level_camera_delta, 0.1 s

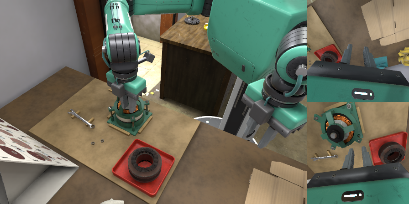R -68 482 479, 1 100 1, 81 0 -58, 21. L 240 384 293, 1 100 0, 46 0 -89, 30. Base. Camera 1446, 1 69 72, 100 -2 0

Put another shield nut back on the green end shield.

R459525472499453501500 L500500500 B500500500
